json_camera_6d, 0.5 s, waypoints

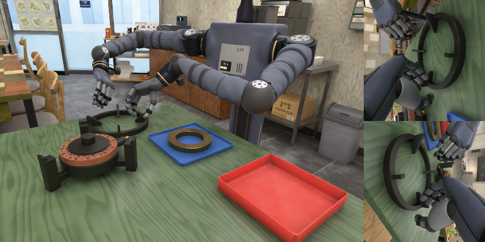R -332 -71 969, -39 92 -8, 77 27 -58, 30, tips 15 24 124, 21 69 125, 4 69 125, -12 70 122, -28 72 109. L -149 -25 870, -23 96 -17, 93 16 -33, 30, tips 15 -24 124, 21 -70 125, 4 -70 125, -12 -70 122, -28 -72 109. Camera 1194, 2 -92 -40
{"right": {"position": [-0.332, -0.071, 0.969], "rotation": [0.510, 0.287, 0.811, 0.768, 0.272, -0.580], "gripper": 0.030, "thumb": [0.015, 0.024, 0.124], "index": [0.021, 0.069, 0.125], "middle": [0.004, 0.069, 0.125], "ring": [-0.012, 0.070, 0.122], "little": [-0.028, 0.072, 0.109]}, "left": {"position": [-0.149, -0.025, 0.870], "rotation": [0.288, 0.233, 0.929, 0.930, 0.164, -0.330], "gripper": 0.030, "thumb": [0.015, -0.024, 0.124], "index": [0.021, -0.070, 0.125], "middle": [0.004, -0.070, 0.125], "ring": [-0.012, -0.070, 0.122], "little": [-0.028, -0.072, 0.109]}}

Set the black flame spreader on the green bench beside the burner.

{"right": {"position": [-0.332, -0.078, 0.966], "rotation": [0.510, 0.286, 0.811, 0.768, 0.272, -0.579], "gripper": 0.030, "thumb": [0.015, 0.024, 0.124], "index": [0.021, 0.069, 0.125], "middle": [0.004, 0.069, 0.125], "ring": [-0.012, 0.070, 0.122], "little": [-0.028, 0.072, 0.109]}, "left": {"position": [-0.149, -0.032, 0.868], "rotation": [0.289, 0.233, 0.928, 0.930, 0.162, -0.330], "gripper": 0.030, "thumb": [0.015, -0.022, 0.125], "index": [0.021, -0.072, 0.126], "middle": [0.004, -0.068, 0.124], "ring": [-0.012, -0.070, 0.122], "little": [-0.028, -0.072, 0.109]}}
